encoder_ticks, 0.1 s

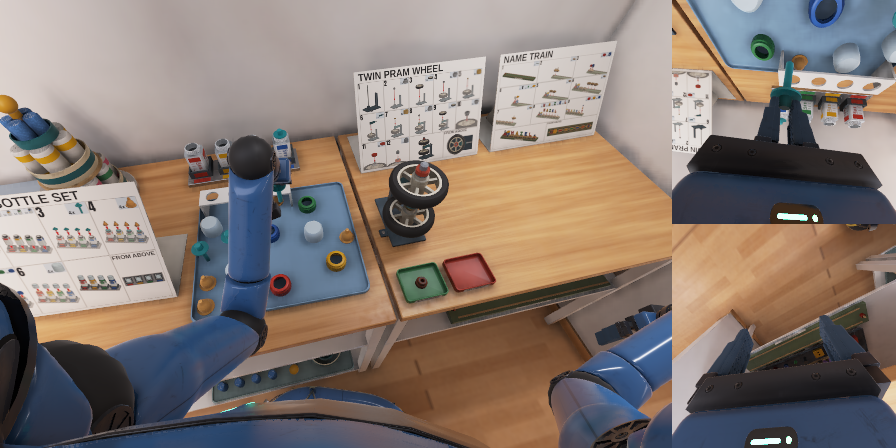R joints 56 27 78 0 -105 -56, 367 -642 772, 0 0 -100, 0 100 0, 94. L joints -3 20 122 -7 -108 8, 589 215 973, 56 9 -82, -16 99 0, 16. Torso joints 594. Base. Head 7 55. Camera 102 9 1509, 57 7 -82, 12 -99 0
2686,2354,2933,2048,857,1410,94,2014,2276,3436,1968,822,2140,16,594,0,0,2048,2129,2673

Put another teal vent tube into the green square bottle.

2686,2354,2933,2048,857,1410,94,2058,2338,3343,1991,855,2118,9,594,0,0,2048,2128,2673
